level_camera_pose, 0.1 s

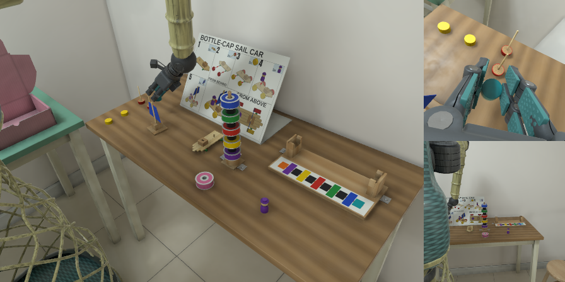R -266 624 1152, -59 70 39, 55 0 83, 29. Camera 721, -5 61 79, 100 7 0
R433656538441570539555500583029

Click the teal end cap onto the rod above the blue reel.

R440647535433571523533501594019
